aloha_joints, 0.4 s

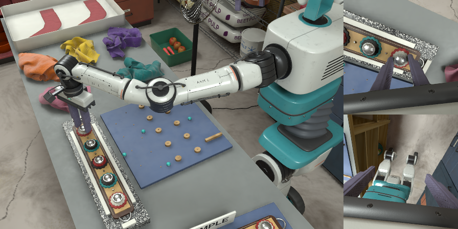R joints 118 22 -96 74 -47 106 -122, 425 -85 280, -29 12 -95, -2 -99 -12, 128. L joints 63 73 -43 42 69 -98 78, 376 726 63, -1 1 -100, 91 41 0, 37. Torso joints 354. Base. Camera -466 908 923, 59 -40 -71, -56 -83 0
[1.098, 1.281, -0.743, 0.734, 1.197, -1.717, 1.368, 0.29, 2.066, 0.385, -1.677, 1.294, -0.826, 1.842, -2.138, 1.00, 0.354, 0.000, 0.000, 0.000]

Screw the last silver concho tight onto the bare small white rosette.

[1.053, 1.273, -0.660, 0.740, 1.157, -1.732, 2.249, 0.29, 2.066, 0.385, -1.677, 1.294, -0.826, 1.842, -2.138, 1.00, 0.354, 0.000, 0.000, 0.000]
